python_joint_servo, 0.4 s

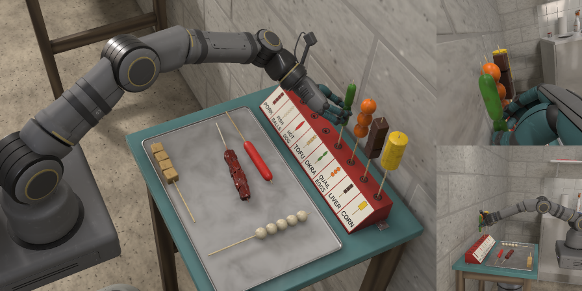R joints -19 60 -16 56 122 -59 -7, 706 -54 181, 79 -28 -55, -34 -94 -1, 13, tips 13 26 105, 20 52 106, 5 52 105. Torso joints 570. Base. Camera 96 -730 1099, 27 58 -77, 91 -42 0
arm.servo_j([-0.325, 1.049, -0.273, 0.976, 2.135, -1.034, -0.127])
arm.gripper.move(0.013)
arm.move_thumb(0.013, 0.026, 0.105)
arm.move_index(0.020, 0.052, 0.106)
arm.move_middle(0.005, 0.052, 0.105)
torso.move(0.570)
base.move(0.000, 0.000, 0.000)

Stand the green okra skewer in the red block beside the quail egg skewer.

arm.servo_j([-0.323, 1.060, -0.272, 0.968, 2.135, -1.033, -0.124])
arm.gripper.move(0.017)
arm.move_thumb(0.013, 0.024, 0.105)
arm.move_index(0.020, 0.054, 0.106)
arm.move_middle(0.005, 0.053, 0.105)
